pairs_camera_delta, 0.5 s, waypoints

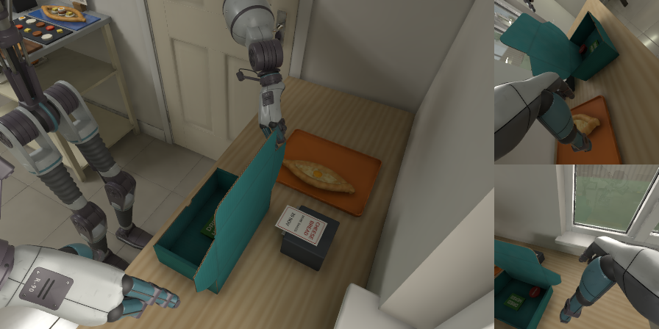R -167 167 467, 16 30 94, 88 38 -28, 83, tips 21 -14 152, 22 125 154, 8 54 93. L 103 -76 983, 40 67 62, 17 -72 67, 72, tips 22 5 153, 21 -121 155, 9 -54 92. Base. Camera 783, 3 -68 -74

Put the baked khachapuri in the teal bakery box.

R: position x=+0 y=+0 z=+0 rotation rx=+0.1 ry=+0.0 rz=+0.0 grip=-1 thumb thumb_x=+0 thumb_y=+0 thumb_z=+0 index index_x=+0 index_y=+4 index_z=-2 middle middle_x=+0 middle_y=+0 middle_z=+1 | L: position x=+107 y=+58 z=-14 rotation rx=-0.7 ry=+13.0 rz=+13.8 grip=-1 thumb thumb_x=+0 thumb_y=+0 thumb_z=+0 middle middle_x=+0 middle_y=+0 middle_z=+0 | base forward=+0 left=+0 turn_left=+0.0
